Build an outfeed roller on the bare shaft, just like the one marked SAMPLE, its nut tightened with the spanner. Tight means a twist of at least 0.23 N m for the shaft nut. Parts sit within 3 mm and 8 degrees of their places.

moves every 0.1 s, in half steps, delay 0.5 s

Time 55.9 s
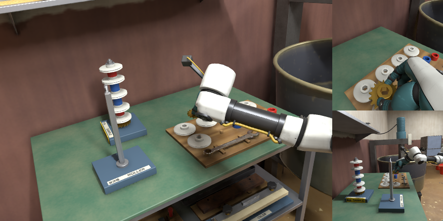C527 R512599445452582531554499584015t516527625i515568625m506545563r490543556l478542551e583581362

R440436475500458500500
R440438475500456500500
R441438473498456501500
R442438474498458501500
R442436474500458500500
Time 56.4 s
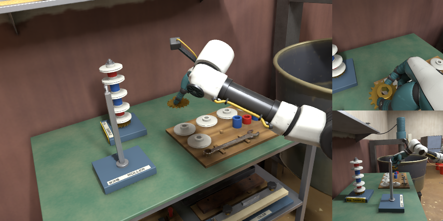C527 R497585438444582512520500598015t516527625i515568625m506545563r490543556l478542551e577577363

R440436475501456502500
R440436475501456502500
R443440476500460500500
R446442476500462500500
R458456479500470500500
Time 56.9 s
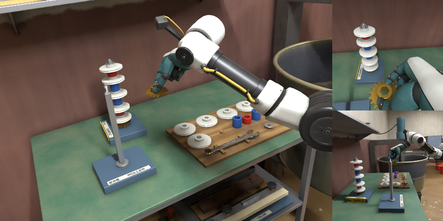C527 R482571432443582491485500599015t516527625i515568625m506545563r490543556l478542551e568570368

R473468485500480500500
R488482491
R496488495500496503500
hold
hold
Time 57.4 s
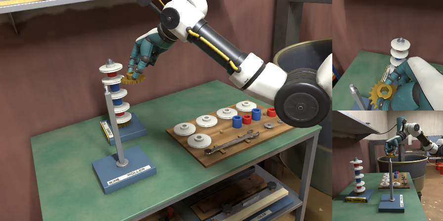C527 R470559427449582475455500590015t516527625i515568625m506545563r490543556l478542551e559562373

hold
R485498487
R467498477500496500500
R449500466500494500500
R445500464502494499500
